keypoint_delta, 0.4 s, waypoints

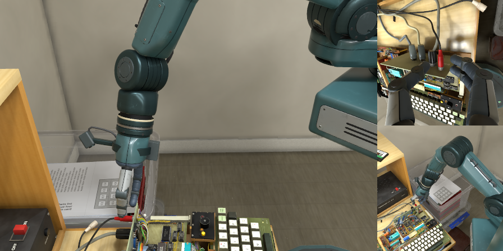R -111 450 426, -15 91 -39, 4 40 91, 29, tips 0 -22 122, 10 21 123, -10 21 123. Camera 564, 0 56 83, 100 1 0

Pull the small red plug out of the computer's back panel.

R496520491501505514499493487t500508500i500492500m500492500
